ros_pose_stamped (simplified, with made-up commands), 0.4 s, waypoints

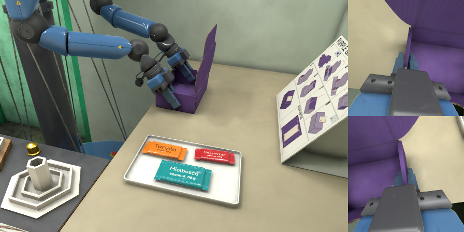R 490 -88 32, 64 -2 -77, -4 -100 0, 13. L 499 133 41, 65 4 -76, -4 -100 -9, 17. Base. Camera 675 -864 483, -20 82 -54, 96 26 4
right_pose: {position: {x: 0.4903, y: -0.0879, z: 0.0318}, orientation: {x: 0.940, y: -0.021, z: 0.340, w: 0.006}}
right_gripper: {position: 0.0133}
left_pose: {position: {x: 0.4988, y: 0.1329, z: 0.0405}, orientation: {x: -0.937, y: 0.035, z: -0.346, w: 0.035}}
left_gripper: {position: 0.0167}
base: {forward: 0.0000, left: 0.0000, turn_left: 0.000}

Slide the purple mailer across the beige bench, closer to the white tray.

right_pose: {position: {x: 0.4906, y: -0.0879, z: 0.0294}, orientation: {x: 0.940, y: -0.021, z: 0.342, w: 0.006}}
right_gripper: {position: 0.0002}
left_pose: {position: {x: 0.4993, y: 0.1365, z: 0.0264}, orientation: {x: -0.938, y: 0.034, z: -0.343, w: 0.043}}
left_gripper: {position: 0.0134}
base: {forward: 0.0000, left: 0.0001, turn_left: 0.000}
